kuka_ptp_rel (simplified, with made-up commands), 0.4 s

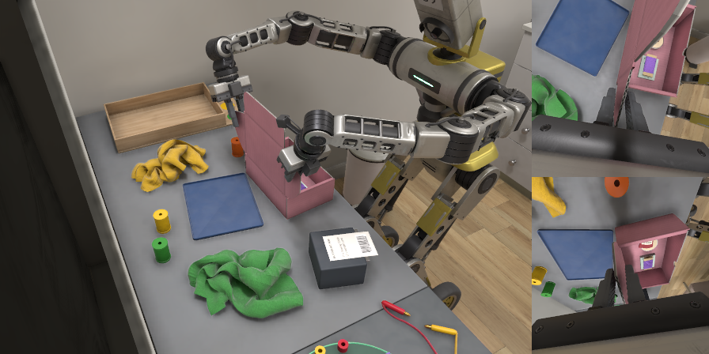R joints 107 31 -109 47 -48 88 -77, 585 -223 177, -1 42 -91, -100 -1 1, 17. L joints 101 18 -93 51 -61 83 -56, 583 63 179, 0 -42 -91, -100 -1 0, 17. Torso joints 320. Base. Camera 1060 784 897, -37 -67 -64, -87 50 -2

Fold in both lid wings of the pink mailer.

R: GRIP(11.9)
L: GRIP(11.8)
